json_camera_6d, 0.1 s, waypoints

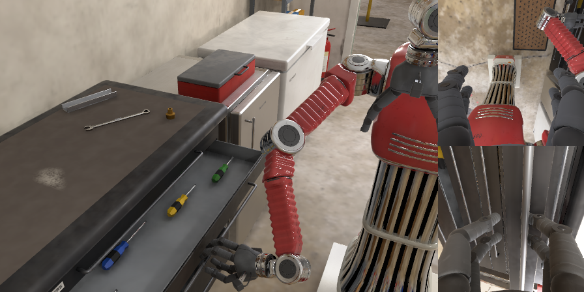R -24 305 1107, -86 4 51, -27 -88 -39, 30, tips 18 -24 147, 18 22 146, -18 22 146, -18 -24 147. L 384 -33 851, 1 85 53, -90 -22 37, 126, tips 18 74 147, 18 -74 147, -18 -74 147, -18 74 147. Camera 1558, 0 -85 -52
{"right": {"position": [-0.024, 0.305, 1.107], "rotation": [-0.435, 0.471, -0.767, -0.271, -0.881, -0.387], "gripper": 0.030, "thumb": [0.018, -0.024, 0.147], "index": [0.018, 0.022, 0.146], "middle": [-0.018, 0.022, 0.146], "ring": [-0.018, -0.024, 0.147]}, "left": {"position": [0.384, -0.033, 0.851], "rotation": [-0.437, 0.474, -0.764, -0.899, -0.225, 0.375], "gripper": 0.126, "thumb": [0.018, 0.074, 0.147], "index": [0.018, -0.074, 0.147], "middle": [-0.018, -0.074, 0.147], "ring": [-0.018, 0.074, 0.147]}}

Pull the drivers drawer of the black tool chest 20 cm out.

{"right": {"position": [-0.022, 0.297, 1.100], "rotation": [-0.435, 0.471, -0.767, -0.271, -0.881, -0.387], "gripper": 0.029, "thumb": [0.018, -0.024, 0.147], "index": [0.018, 0.021, 0.146], "middle": [-0.018, 0.019, 0.145], "ring": [-0.018, -0.024, 0.147]}, "left": {"position": [0.384, -0.034, 0.851], "rotation": [-0.437, 0.473, -0.765, -0.899, -0.225, 0.375], "gripper": 0.126, "thumb": [0.018, 0.074, 0.147], "index": [0.018, -0.074, 0.147], "middle": [-0.018, -0.074, 0.147], "ring": [-0.018, 0.074, 0.147]}}
